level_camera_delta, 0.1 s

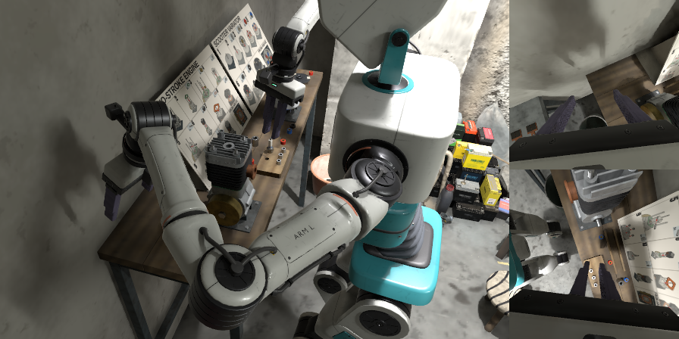R 47 650 928, -13 99 -3, -74 -8 67, 23. L -261 595 604, -35 91 23, 54 0 84, 93. Base. Camera 824, 0 65 76, 100 0 0

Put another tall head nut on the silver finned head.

R515539522504481488500 L500500500 B500500500
